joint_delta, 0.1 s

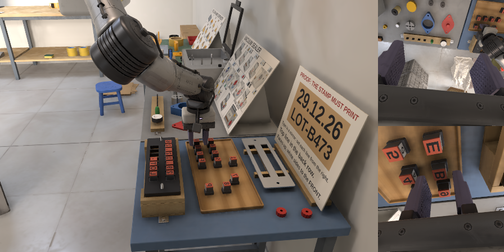R joints 38 62 -86 112 48 -63 145, 326 -318 52, 0 -1 -100, -100 -9 0, 33. L joints 97 8 -82 97 98 -98 90, 444 -63 483, 0 0 -100, 0 -100 0, 94. Torso joints 416. Base. Camera 274 -1141 546, 3 88 -48, 100 -3 0

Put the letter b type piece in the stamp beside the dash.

R497498500496498503500500 B500500500
